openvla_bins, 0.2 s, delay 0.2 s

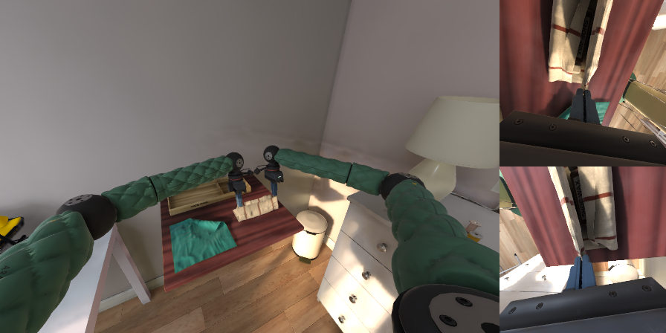R 130 139 902, 9 96 27, -41 -21 89, 2. L -49 178 828, 11 96 27, 40 21 -89, 2. Base. Camera 650, 0 -88 -48

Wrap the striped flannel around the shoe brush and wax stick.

120 137 152 117 131 123 4 120 137 152 117 131 124 5 128 128 128
